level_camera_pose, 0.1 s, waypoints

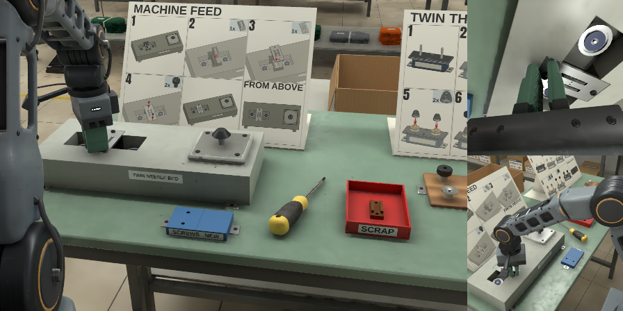R -264 442 872, 0 100 -1, -44 0 90, 10. Base. Camera 516, -1 48 88, 100 1 0
R434610468500600499456500590010 B500500500

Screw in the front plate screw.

R434610468500600499487500599000 B501500500
